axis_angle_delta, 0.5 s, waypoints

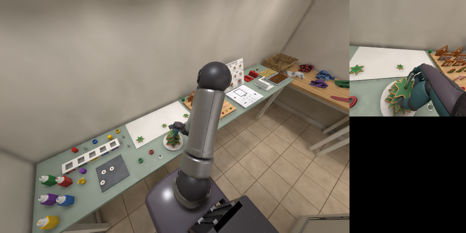R 423 -149 147, 19 32 -93, 87 -49 0, 38, tips 15 10 124, 15 82 125, 7 44 67, -10 42 59, -22 41 53. Base. Camera 7 110 890, 55 -36 -76, -55 -84 0

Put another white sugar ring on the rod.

position: -0.4 -0.2 4.0; rotation: 0.03 0.02 1.00 2.0; gripper: 3.7; thumb: 0.0 0.0 0.0; index: -0.1 0.0 0.0; middle: 0.0 -0.1 0.7; ring: 0.0 0.0 0.6; little: 0.1 -0.2 0.6
